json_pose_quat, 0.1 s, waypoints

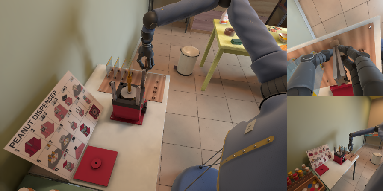R 788 -387 69, 0 0 -100, -99 11 0, 4, tips 0 -14 176, 15 17 179, -15 8 176. Base. Camera 402 451 788, 28 -61 -74, -89 -46 5
{"arm": {"position": [0.788, -0.387, 0.069], "rotation": [0.000, -0.667, 0.745, 0.001], "gripper": 0.004, "thumb": [0.000, -0.014, 0.176], "index": [0.015, 0.017, 0.179], "middle": [-0.015, 0.008, 0.176]}, "base": [0.000, 0.000, 0.000]}

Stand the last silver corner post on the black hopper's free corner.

{"arm": {"position": [0.791, -0.306, 0.139], "rotation": [0.001, -0.663, 0.748, 0.001], "gripper": 0.000, "thumb": [0.000, -0.007, 0.173], "index": [0.015, 0.006, 0.175], "middle": [-0.015, 0.005, 0.176]}, "base": [0.000, 0.000, -0.001]}
